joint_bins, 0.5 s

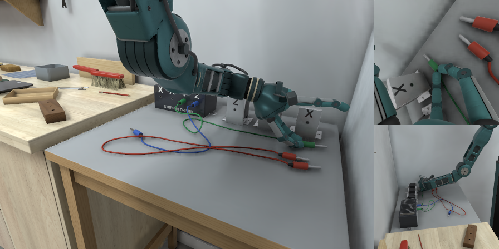R joints 7 20 55 -86 -73 -79, 501 -252 17, 8 -66 -75, -12 74 -67, 74, tips 0 -116 131, 10 6 152, -7 4 149. Torso joints 720. Base. Camera -91 -218 271, 84 38 -39, 42 -91 1

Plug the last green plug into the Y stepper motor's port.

129 89 196 114 163 104 102 128 128 128 128 128 128 128 128 128 128 128 128 128
